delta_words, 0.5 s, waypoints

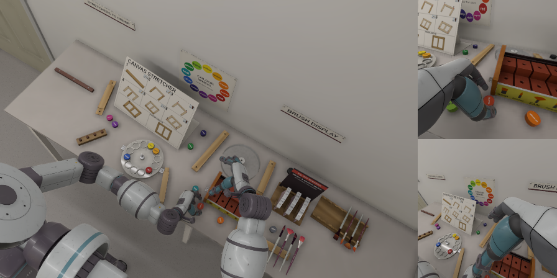R 166 1252 426, -54 82 20, 34 0 94, 119, tips 21 -14 152, 30 130 154, 6 130 154. L 119 1640 406, 57 82 1, 2 0 -100, 31, tips 21 -23 154, 22 -93 155, 9 -54 93. Base. Camera 1682, 9 90 42, 99 -10 0

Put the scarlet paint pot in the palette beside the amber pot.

R right 0t500500500i500500500m500500500 L right 4 down 18 away 2 close 12t500491500i501510500m500500500 B500500500
